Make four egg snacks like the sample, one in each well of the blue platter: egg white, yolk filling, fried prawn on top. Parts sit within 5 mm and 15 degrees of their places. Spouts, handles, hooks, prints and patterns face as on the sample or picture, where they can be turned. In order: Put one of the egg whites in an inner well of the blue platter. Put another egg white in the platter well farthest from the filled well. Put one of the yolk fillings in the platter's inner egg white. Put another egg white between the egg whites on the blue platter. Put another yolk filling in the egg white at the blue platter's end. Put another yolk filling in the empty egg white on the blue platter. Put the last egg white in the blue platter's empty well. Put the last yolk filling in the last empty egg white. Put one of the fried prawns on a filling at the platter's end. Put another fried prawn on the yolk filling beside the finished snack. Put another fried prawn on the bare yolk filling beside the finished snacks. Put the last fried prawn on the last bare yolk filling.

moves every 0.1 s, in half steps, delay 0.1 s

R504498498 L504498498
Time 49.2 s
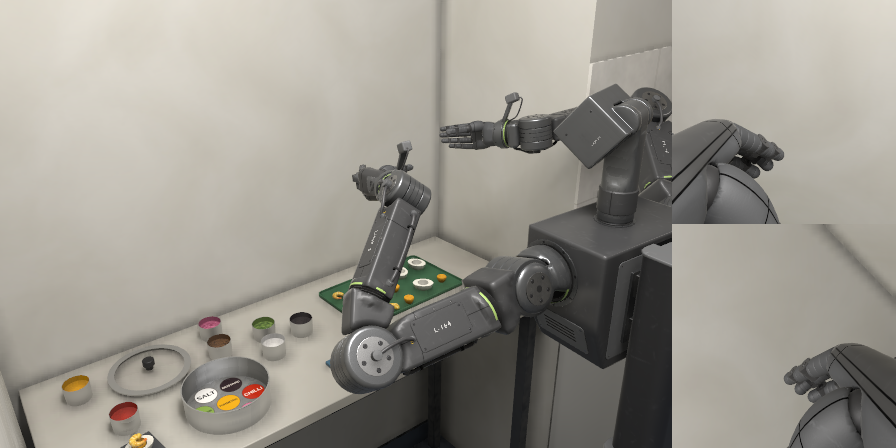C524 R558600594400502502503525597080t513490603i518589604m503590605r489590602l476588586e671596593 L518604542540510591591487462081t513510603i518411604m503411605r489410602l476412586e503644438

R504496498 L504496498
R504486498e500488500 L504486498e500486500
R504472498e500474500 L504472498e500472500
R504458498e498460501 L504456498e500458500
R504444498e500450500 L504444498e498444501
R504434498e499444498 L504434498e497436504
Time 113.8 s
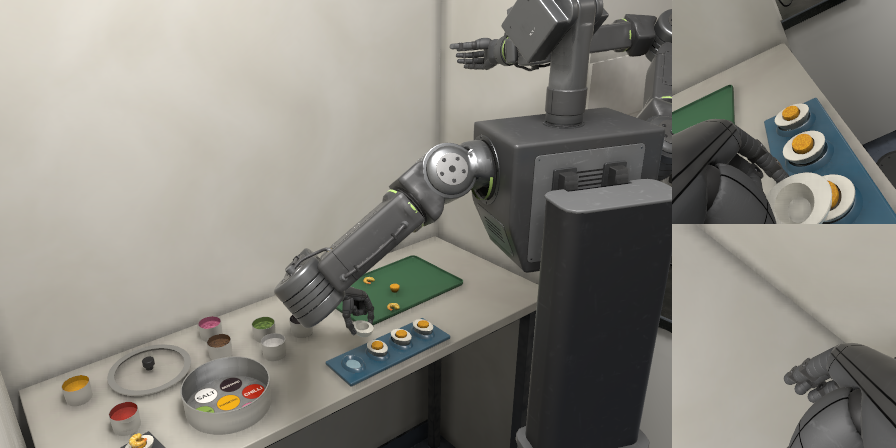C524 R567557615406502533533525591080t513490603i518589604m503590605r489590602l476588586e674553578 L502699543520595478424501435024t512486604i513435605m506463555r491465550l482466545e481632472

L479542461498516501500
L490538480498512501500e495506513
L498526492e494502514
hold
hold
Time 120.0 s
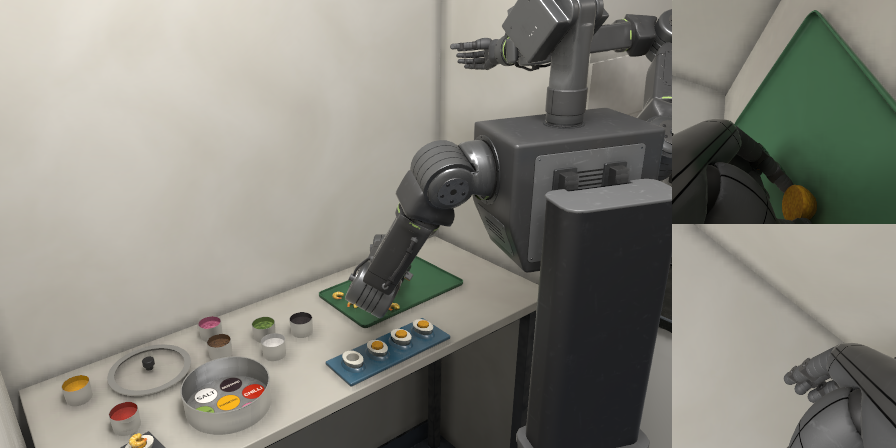C524 R567557615406502534533525591080t513490603i518589604m503590605r489590602l476588586e674553578 L528715618474594521437500422012t513478605i513442605m506463560r492466554l482467549e509661520

L499450494500492500500t500495499r500500498
L496424487500482500500i500505499
L488416461500472500500
L475426426500464500500
L461448392500458500500
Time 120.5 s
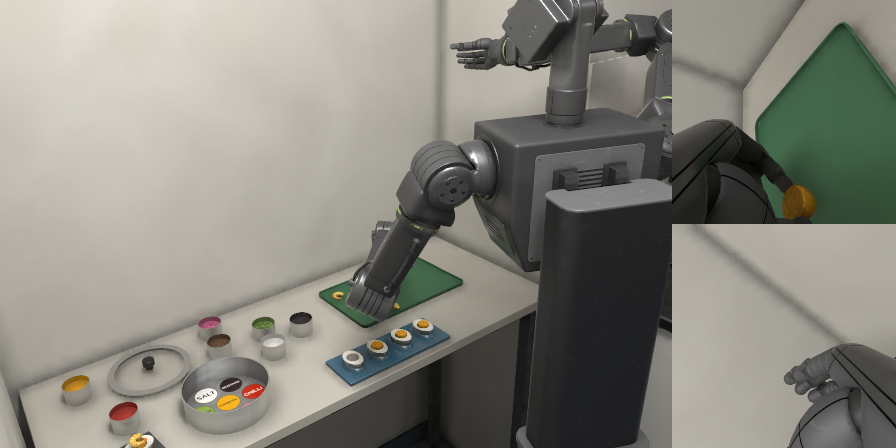C524 R567557615406502534533525591080t513490603i518589604m503590605r489590602l476588586e674553578 L527704615472594518445500417011t513477604i513443605m506463558r492467552l483467547e509661517

L453470372500456500500
L449486363500454500500
L449494358500454500500
L449500358498454501500
L449500358499454503500e529486363
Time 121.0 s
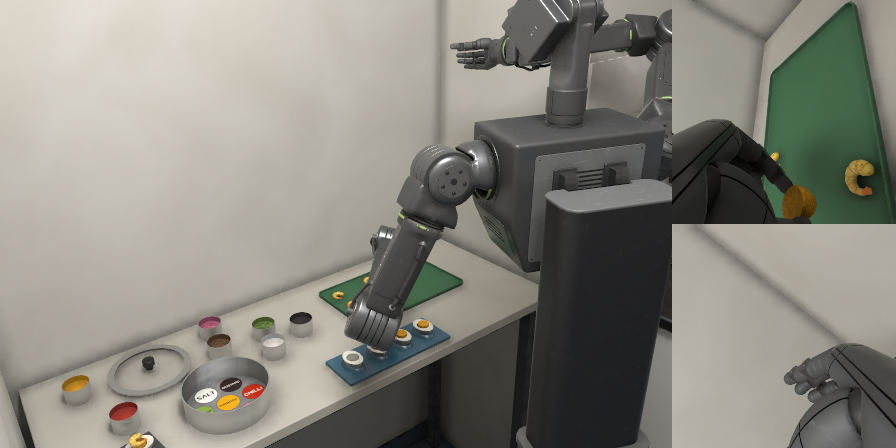C524 R567557615406502533533525591080t513490603i518589604m503590605r489590602l476588586e674553578 L518699589469595510472501404011t513477604i513443605m506464558r492467552l483467547e508663494

L449500358499454503500
L448500356499454503500
L448500356498454501500
L448500356498454501500
L449502363498456501500
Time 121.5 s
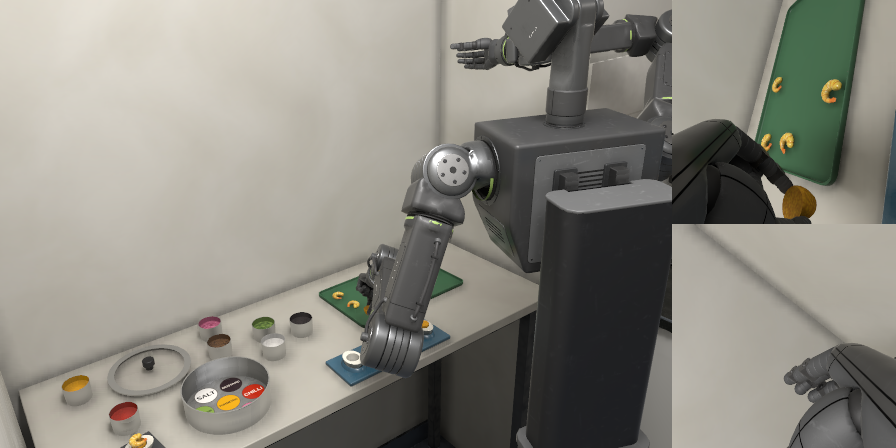C524 R567557615406502533533525591080t513490603i518589604m503590605r489590602l476588586e674553578 L507698561467595500503501400011t513477604i513443605m506464558r492467552l483467547e514658466

L453504372498458501500
L459510389499462503500
L468518407499468503500
L475526430499476503500
L485530456498482501500
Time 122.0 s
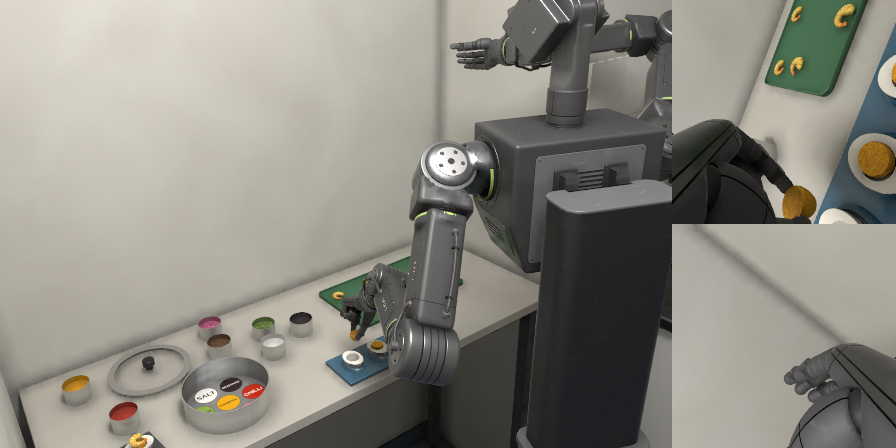C524 R567557615406502534533525591080t513490603i518589604m503590605r489590602l476588586e674553578 L499700539468594491529501404011t513477604i513443605m506464558r492467552l483467547e525648447

L493528477498488501500
hold
hold
hold
hold
